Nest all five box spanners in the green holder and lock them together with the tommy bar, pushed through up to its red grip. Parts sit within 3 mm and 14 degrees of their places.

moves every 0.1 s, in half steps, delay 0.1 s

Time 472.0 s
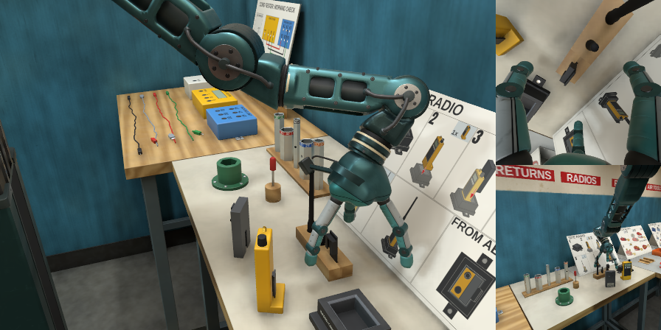C524 R540603397500600500591500541148t500416653i573542653m427542653e493528417

hold
R510492504498488496500t500506500i495497500m505497500
R526480507493468488500t500512500i490494500m510494500
R539462518489452478500i490494500m510494500
R539444532485444473500t500509500i491495500m509495500
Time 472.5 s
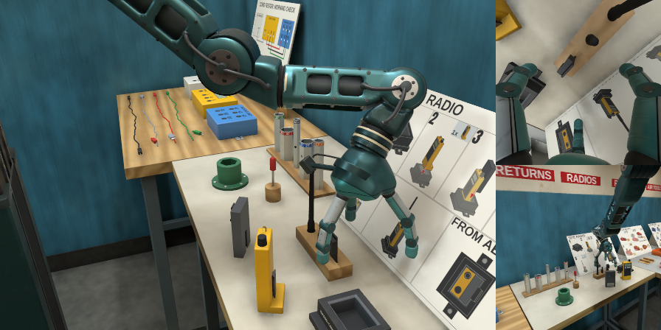C524 R543601397504600498587498550140t500422653i568539653m432539653e492530418

R526430547483442469500t500506500i491495500m509495500
R507422564487442469500t500505500i491495500m509495500
R488424579491442474500t500505500i491495500m509495500
R472434593495440482500t500507500i491495500m509495500
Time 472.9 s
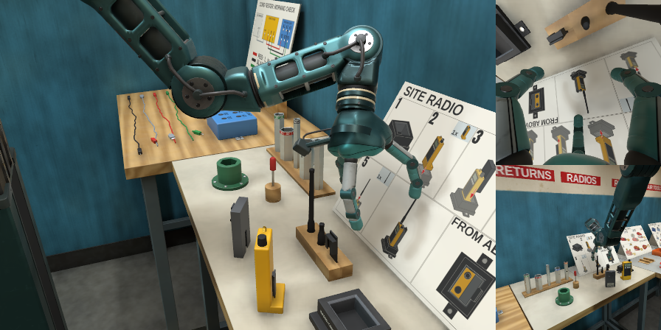C524 R549588406525597494559489580115t500432653i556532653m444532653e480542427

R461450602498436492500t500508500i491495500m510495500
R451464608498434502500t500508500i490494500m510494500
R447478612496434508500t500508500i490494500m510494500
R445492615496436510500t500508500i490494500m510494500
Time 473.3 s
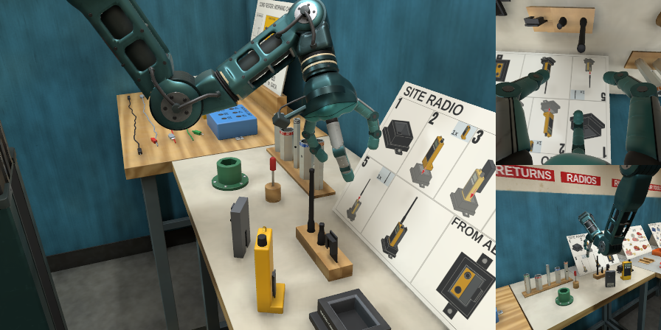C524 R540576429532595506513490599090t500442653i544526653m456525653e467549434

R445502615498438508500t500508500i490494500m510494500
R449508614500442506500t500508500i489494500m511494500
R453512612502448500500t500511500i495497500m505497500
R455518608506456496500t500512500i495497500m505497500
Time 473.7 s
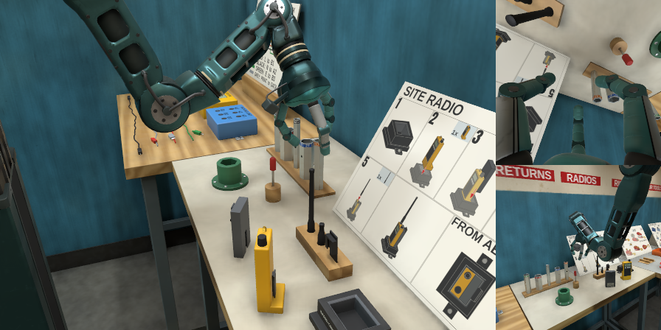C524 R530576453522596515471491595065t500452653i532519653m468519653e459552440

R458520596508466494500t500512500
R467518576508472494500t500503499i494496498m506496498
R478512551506480494500t500509497i486492495m514492495
R489506525t500501500i499499500m501500500
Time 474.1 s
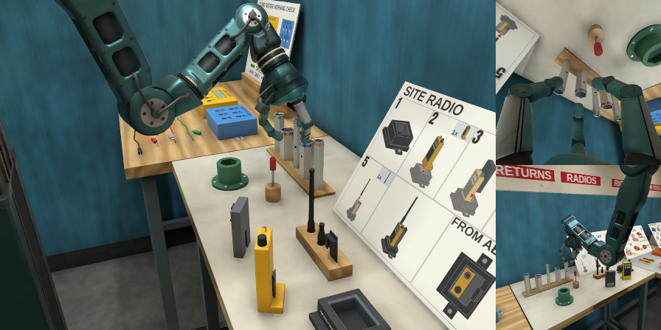C524 R522580471522595524449490586050t500463652i527516652m473516652e451554442

Rt500507499i495497499m505497499
Rt500500501i507504502m493504502
Rm495503501
hold
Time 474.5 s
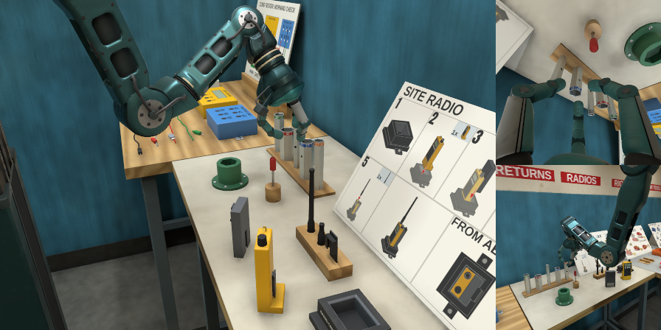C524 R521580473522594526447490584042t500468652i524514651m476514651e450554442

R500500502 B500500499
B499500498
R502500504 B499500496
R502500504500498500500 B499500495
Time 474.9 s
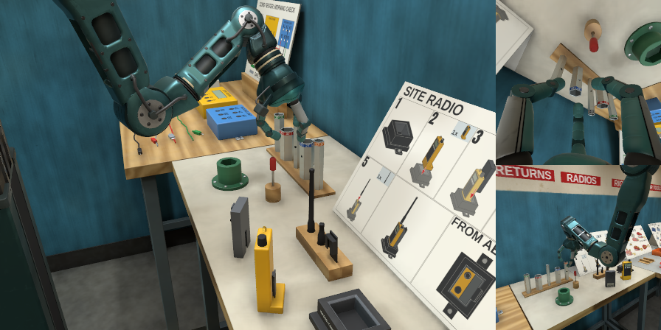C524 R521580473522594526448489584049t500467652i528516652m472516652e450554442

R502500504 B499500494
R500500506 B498500493
R500500510500498500500 B497500491
R499500512 B497500490
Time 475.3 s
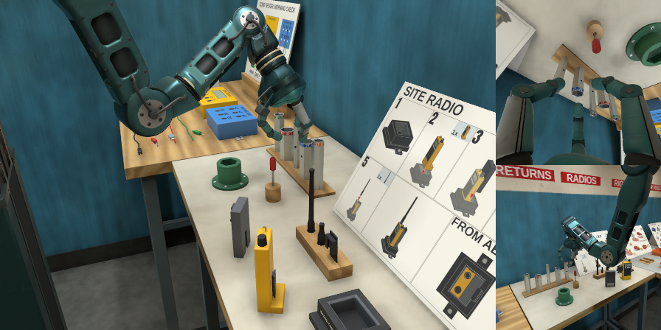C524 R522580472522594526448489585049t500467652i528516652m472516652e450554441

R499500514500496500500 B497500489
R499500516 B497500488
R501500518500496500500 B496500487
R499500520500496500500 B496500486
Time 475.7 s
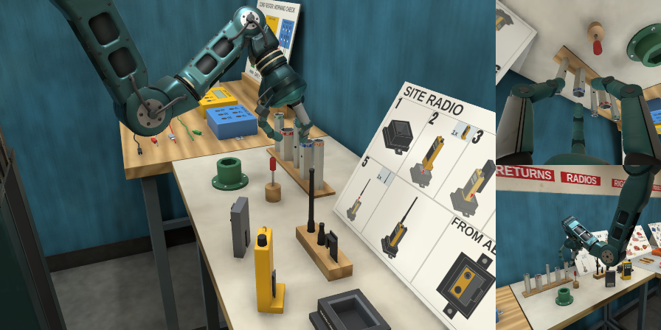C524 R522580471523594525449490585049t500467652i528516652m472516652e450554441

R499500522502494500500 B496500485
R499500522502494500500 B496500484
R499500524500494500500 B495500483
R499498526500494500500 B495500482
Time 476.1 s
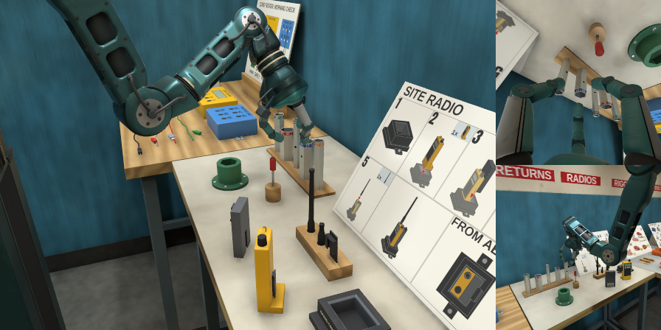C524 R523580470523594526449489586049t500467652i528516652m472516652e450554440

R497498528500494500500 B495500480
R497500530500494500500 B495500480
R497500532500494500500 B494500479
R498500534500492500500 B494500479
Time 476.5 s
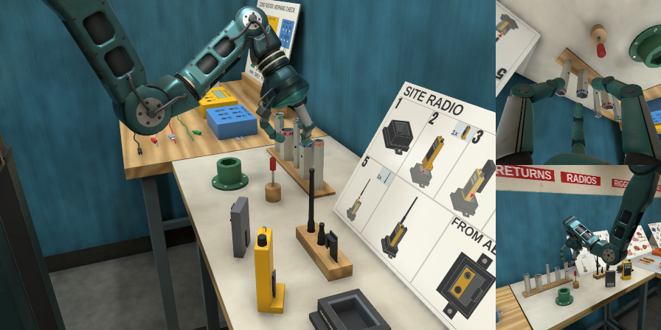C524 R523580469523594525450489586049t500467652i528516652m472516652e450553439

R498500534500492500500 B494500477
R496500534500492500500 B494500477
R498500536502492500500 B493500476
R498500538502490500500 B493500476
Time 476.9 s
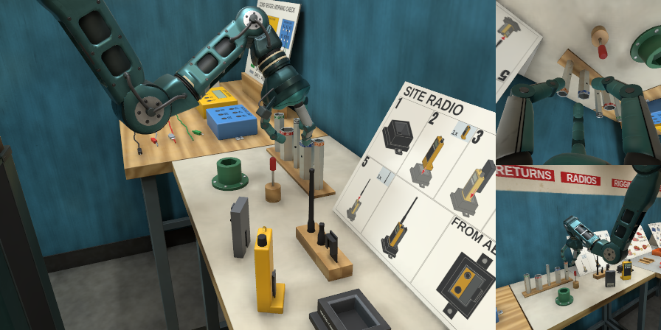C524 R523580468523594525451490587049t500467652i528516652m472516652e450552438

R498500540500490500500 B493500475
R496498540500490500500 B493500475
R496500542500490500500 B493500475
R496500542500490500500 B493500474
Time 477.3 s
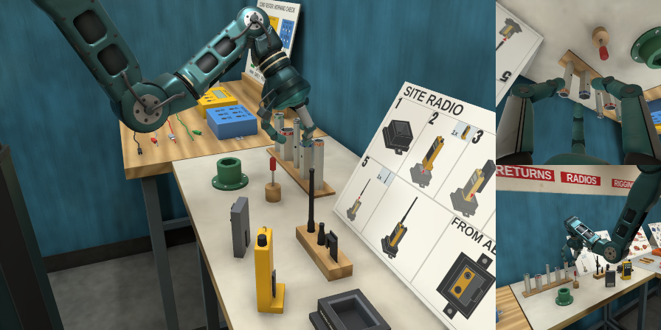C524 R524580467523594525451489587049t500467652i528516652m472516652e450551438

R496500542500490500500 B493500474
R496500542500490500500 B493500473
R496500544500490500500 B493500473
R498500544500490500500 B492500473
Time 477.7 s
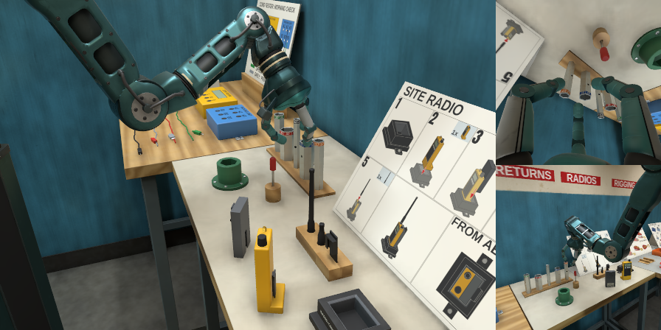C524 R524580466523594524452490587049t500467652i528516652m472516652e449550437

R496498544502490500500 B492500474
R494500544502490500500 B492500473
R496498544500490500500 B493500473
R498500544500490500500 B493500473
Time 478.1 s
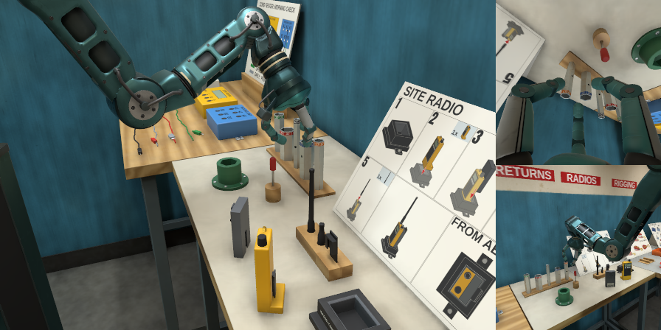C524 R524580466524594525452489587049t500467652i528516652m472516652e449549437

R496500544500490500500 B493500474
R496502544500490500500 B493500474
R496498546500490500500 B493500474
R496498544500490500500 B493500474
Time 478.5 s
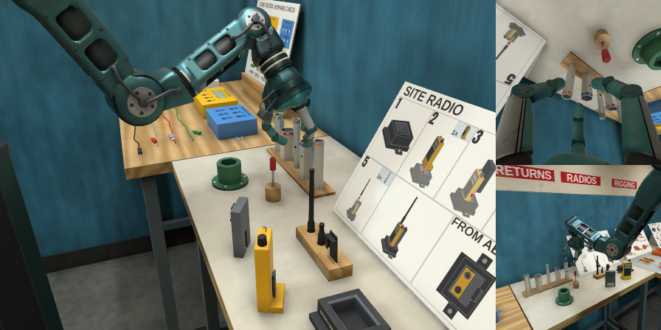C524 R524580465524594524452490587049t500467652i528516652m472516652e448547436

R494500542500490500500 B493500475
R496500542502490500500 B493500475
R496500542502490500500 B493500476
R496500542500490500500 B493500476
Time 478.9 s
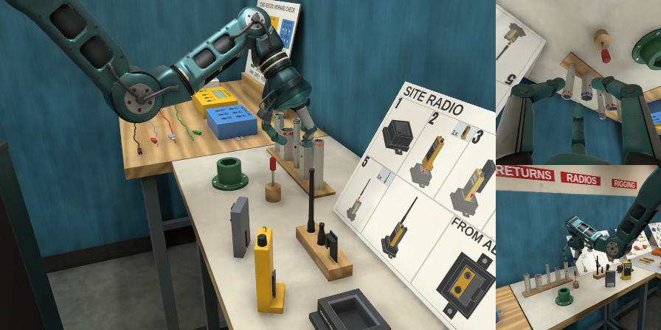C524 R524580465524594525453489587049t500467652i528516652m472516652e448546436

R496500542500490500500 B493500477
R496500542500490500500 B494500477
R496498540500490500500 B494500479
R496500538500492500500 B494500480
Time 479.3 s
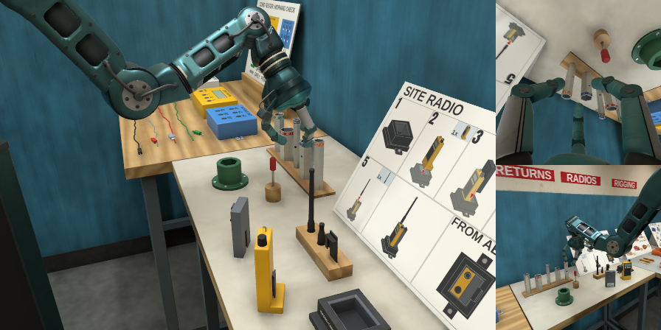C524 R524580465524594524452489587049t500467652i528516652m472516652e447544436

R496500536502492500500 B494500480
R496500534500492500500 B495500480
R496498534500492500500 B495500482
R496500534500492500500 B495500483
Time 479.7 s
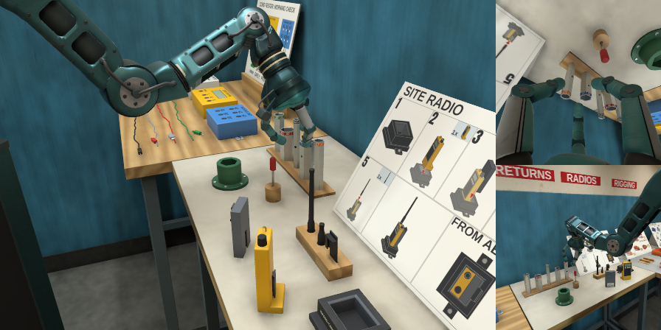C524 R524580466524594524452490587049t500467652i528516652m472516652e446543437

R495502532500492500500 B496500484
R495500530500494500500 B496500485
R497500528502494500500 B496500486
R497500526502494500500 B496500487
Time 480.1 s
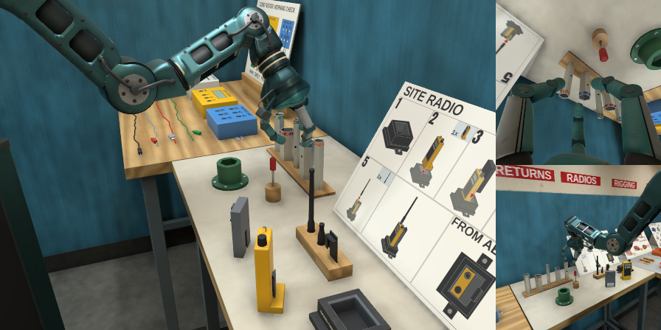C524 R523580467523594524452489587049t500467652i528516652m472516652e446542437

R497498524500494500500 B497500488
R497498522500494500500 B497500489
R497500522 B497500490
R497502520500496500500 B498500491
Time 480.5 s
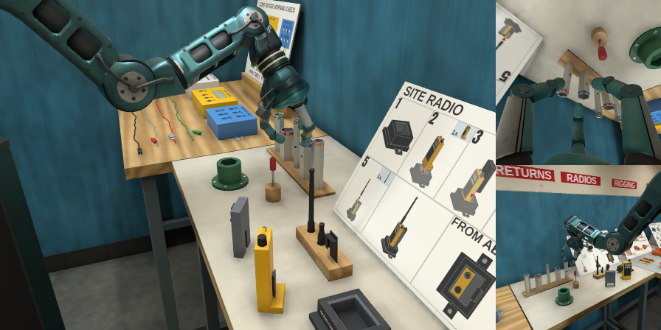C524 R523580467523594525451489586049t500467652i528516652m472516652e445541437

R497500518500496500500 B498500493
R497500514500496500500 B498500494
R497500514500496500500 B498500496
R497498512 B499500497
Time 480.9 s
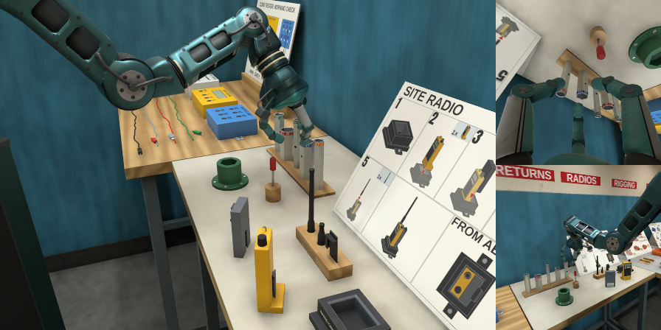C524 R523580468523594525450489586049t500467652i528516652m472516652e445540438

R496498510500498500500 B500500498
R495500516500496500500
R491502526500494500500
R489500527 B502500500
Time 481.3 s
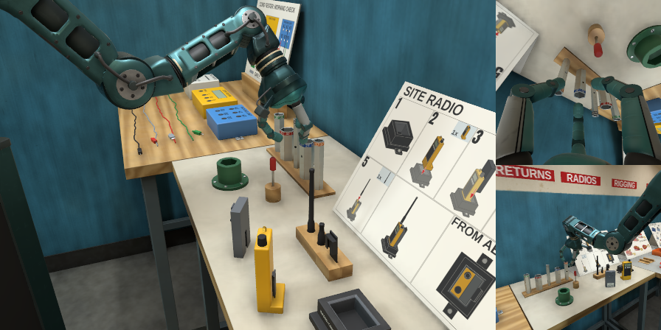C524 R522580471523594525449489585049t500467652i528516652m472516652e444540439

R487498515500498500500 B505500500
R486498507 B507500501
R484502505 B509500501
R482502509 B511500501
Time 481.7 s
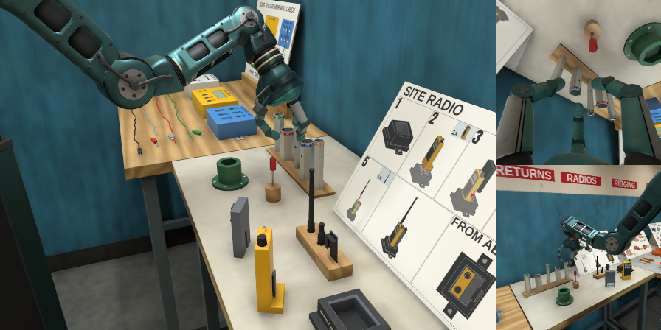C524 R521580473522594526447489584049t500467652i528516652m472516652e445540439

R476502509 B513500500
R474500509 B514500500
R472500509 B515500500
R470500511 B516500501
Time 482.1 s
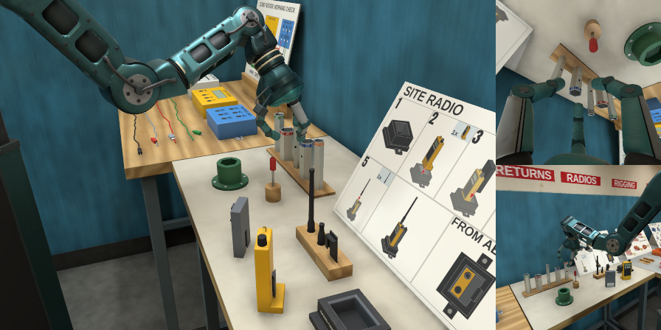C524 R521580473522594526447489584049t500467652i528516652m472516652e446542438

R468502511 B516500501
R469500513 B517500500
R468500511 B517500500
R468500511 B517500500
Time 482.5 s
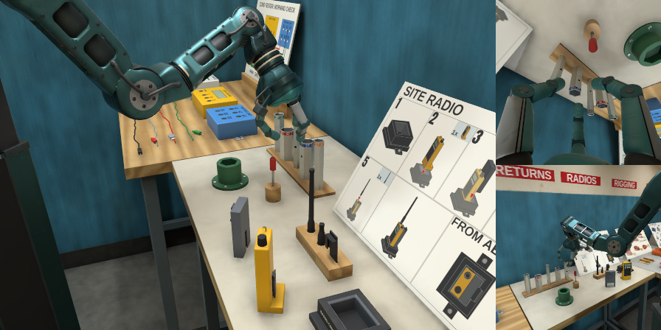C524 R521580473522594526448489584049t500467652i528516652m472516652e448544436

R470500511 B516500500
R470500511 B516500500
R472500511 B515500500
R474500511 B514500500
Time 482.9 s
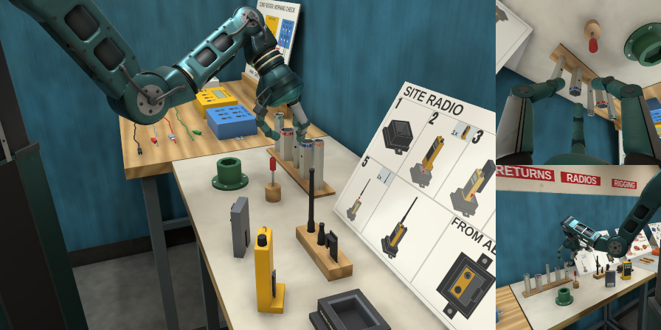C524 R521580473522594526447489584049t500467652i528516652m472516652e451546433

R476500509 B512500500
R480500507 B510500500
R482500507 B509500500
R486500507 B507500500
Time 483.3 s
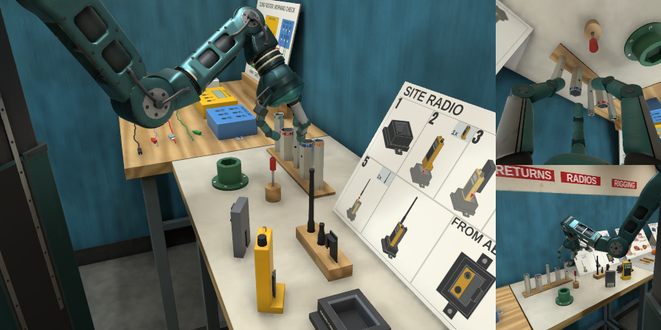C524 R521580473522594526447489584049t500467652i528516652m472516652e453547431

R492498504 B505500500
R496498500
hold
R498500500
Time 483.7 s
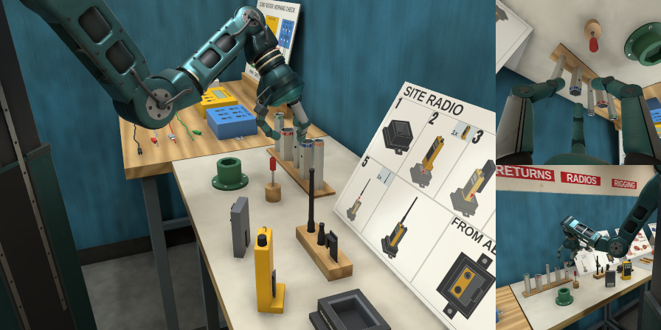C524 R521580473522594526447489584049t500467652i528516652m472516652e454547431

R500500500
hold
hold
R500500502498498500500
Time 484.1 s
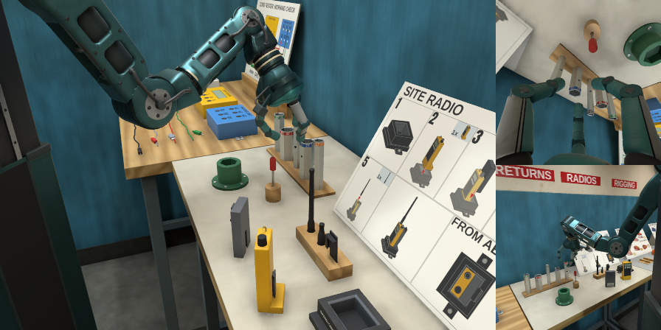C524 R521580473522594526447489584049t500467652i528516652m472516652e454547431

R501496520490482504500
R502492544480462509500
R505486566472444511500
R506484580468432511500
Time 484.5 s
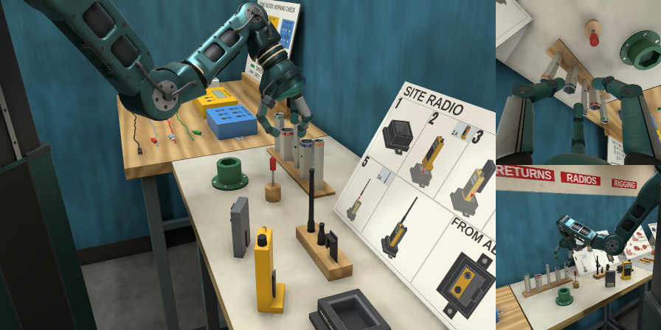C524 R521579479514597520434494575049t500467652i528516652m472516652e456545434

R506484586470424507500
R506484590476422505500
R504492592482420503500
R504500596488420503500
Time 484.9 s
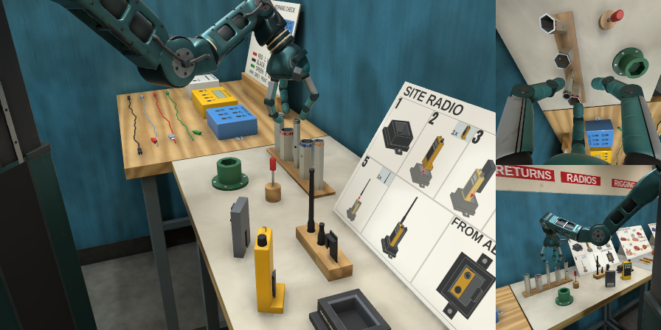C524 R522576496502600504405500531049t500467652i528516652m472516652e462534448

R502522590494422502500
R504538582498428502500
R503552556502448500500
R504554534504468498500
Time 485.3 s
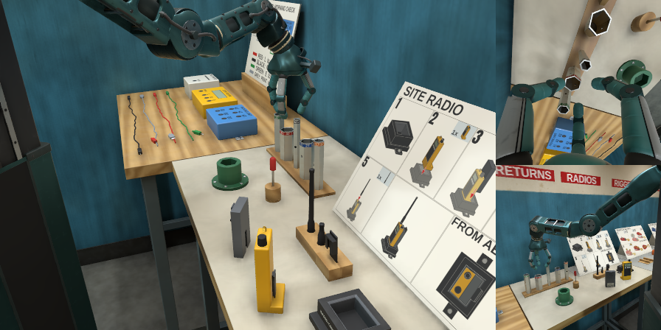C524 R523581513499600498402499479049t500467652i528516652m472516652e466524457

R501552512504484498500
R500542502
R500526498502500500500
hold
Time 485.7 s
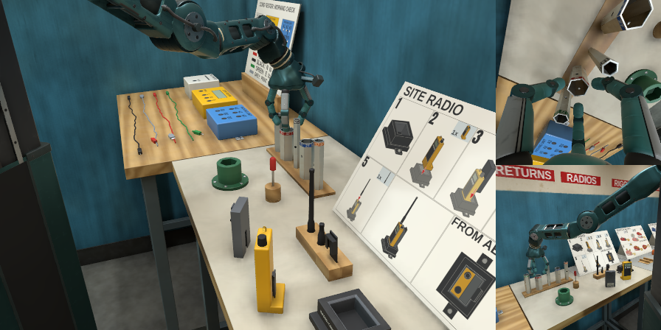C524 R523591516500600499405500469049t500467652i528516652m472516652e467521459

hold
hold
R500500500
hold
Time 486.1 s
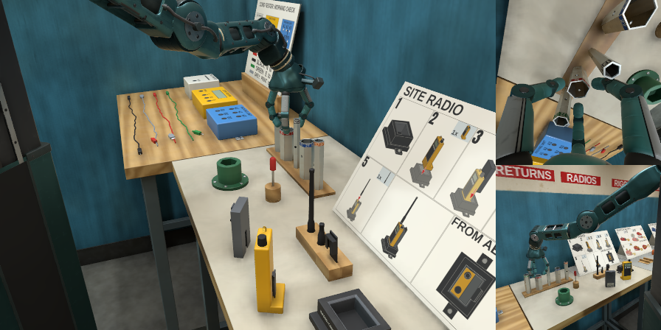C524 R523592516500600500405500469049t500467652i528516652m472516652e467520459

hold
hold
R498510500t500502500i498499500m502499500
R496518500t500504500i497498500m504498500
R496520500
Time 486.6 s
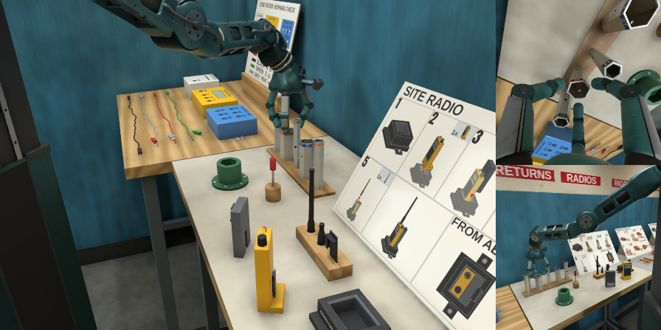C524 R523592516500600500405500469049t500467652i528516652m472516652e467520459

R498512502t500504500i497498500m504498500
R500506500t500504500i497498500m504498500
Rt500504500i497498500m504498500
Rt500504500i497498500m504498500
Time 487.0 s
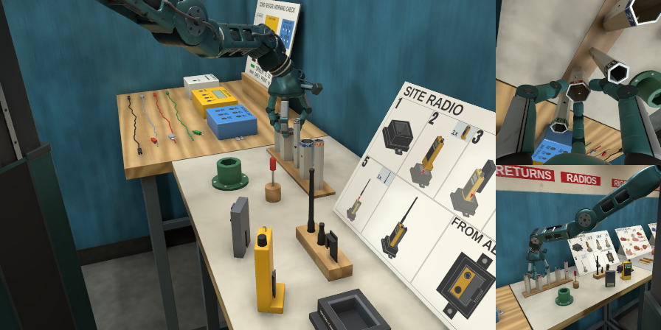C524 R523595516500600500405500469038t500473652i524514652m477513652e468518460

R500500500t500499500i497498500m504498500
Ri496498500m499500500
Rt500504499i496498499m505497498
R500496500t500511497i489494495m512493495
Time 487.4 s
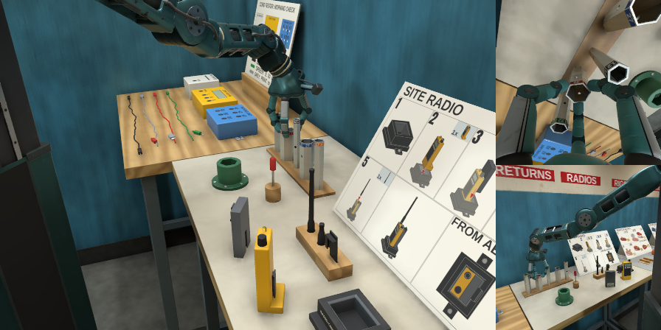C524 R523595516500600500405500469035t500473652i522513653m478513653e468518460

R500478500t500513496i487492493m515491493
R496456498500502500500
R471446481496516500500
R440450459492532502500t500512495i487492494m515492493
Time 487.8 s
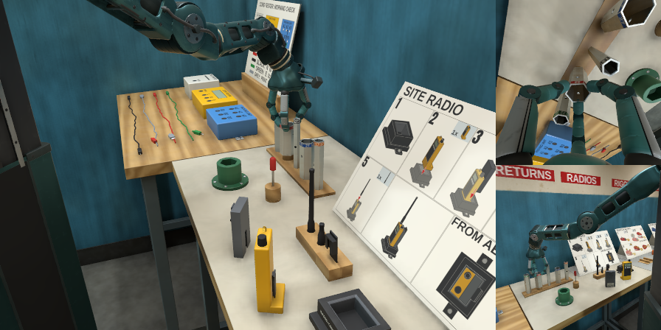C524 R522590516500600500404500471031t500475652i520512651m480512652e467521459

R415460440494542502500t500513494i485491492m517491491
R405466432496546500500t500515493i483490491m519490490
R401474428498548498500i482490490m520489489
R401478428500550496500m519489490
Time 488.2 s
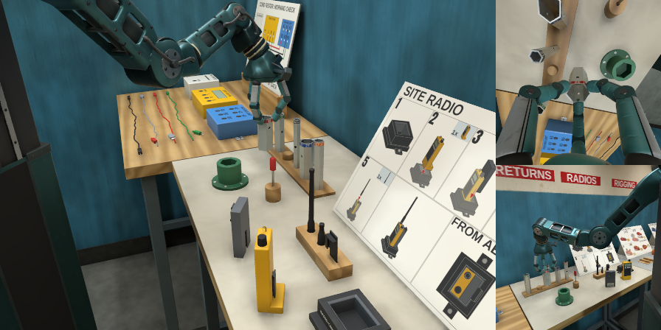C524 R508582506499600497400499495031t500476652i520512651m480512652e456535451

R409484432502546498500i482490491
R421490439502540500500
R444498454502528502500
R463506470500518502500
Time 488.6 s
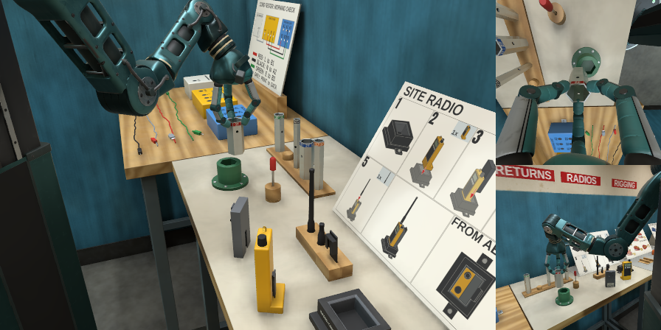C524 R489579492501600500404501526030t500476652i520512651m480512652e444545442

R483506485500510502500
hold
R500500500
hold
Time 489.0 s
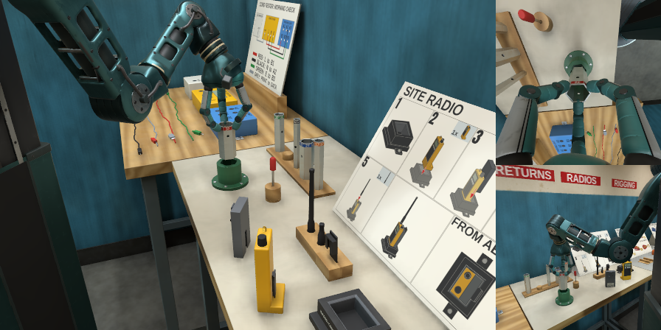C524 R484580488500600501406500535030t500476652i520512651m480512652e442548439

hold
hold
R498508500498490498500t500515493i482490491m520490490
R498516498498482496500i482491491m520490490
R498518498m520490490
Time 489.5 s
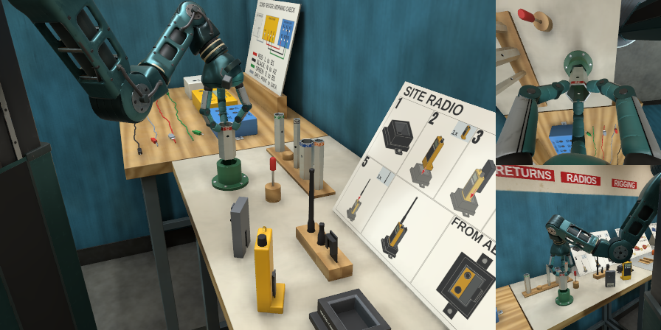C524 R484580488500600500405500533030t500476652i520512651m480512652e441548439

R498514498i482491491m520490490
R500512500i482491491m520490490
R500512500i482491491m520490490
R500506500500498500500i482491491m520491490
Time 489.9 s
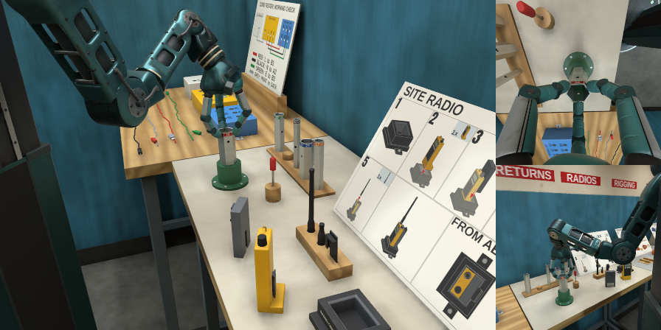C524 R484584488502600499404502527030t500476652i520512651m480512652e440549437

Ri482491491m520491490
Ri482491491m520491489
Ri482491491m520491489
R500502498i482491491m520491489
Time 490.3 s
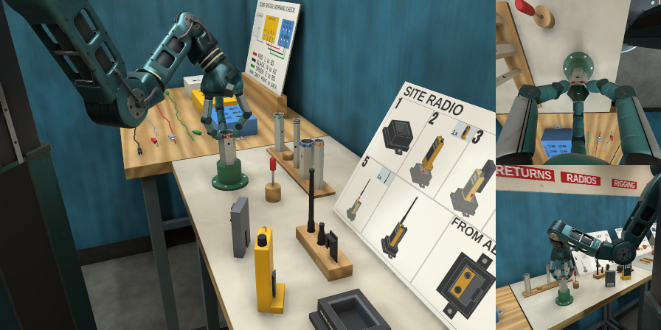C524 R484585488502600499404502526030t500476652i520512651m480512652e440549437

R500514500t500516493i482491491m520491490
R500526500i482491491m520491490
R498522500i482491491m520491490
Ri482491491m520491490
